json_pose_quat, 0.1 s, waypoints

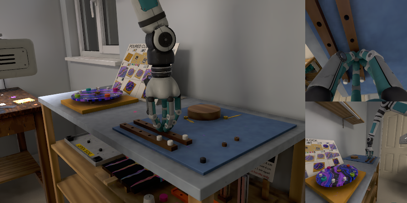R 486 -146 37, 0 -1 -100, 41 -91 1, 12, tips 0 -12 148, 13 -4 148, 8 12 148, -8 12 148, -12 -4 148. Base. Camera 19 -708 295, 59 77 -24, 79 -61 -4
{"arm": {"position": [0.486, -0.146, 0.037], "rotation": [0.003, 0.978, 0.211, -0.001], "gripper": 0.012, "thumb": [0.000, -0.012, 0.148], "index": [0.013, -0.004, 0.148], "middle": [0.008, 0.012, 0.148], "ring": [-0.008, 0.012, 0.148], "little": [-0.012, -0.004, 0.148]}, "base": [0.000, 0.000, 0.000]}

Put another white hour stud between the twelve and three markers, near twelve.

{"arm": {"position": [0.486, -0.146, 0.036], "gripper": 0.000, "thumb": [0.000, -0.005, 0.143], "index": [0.005, -0.001, 0.142], "middle": [0.003, 0.004, 0.142], "ring": [-0.002, 0.003, 0.141], "little": [-0.003, -0.001, 0.142]}, "base": [0.001, 0.000, 0.000]}
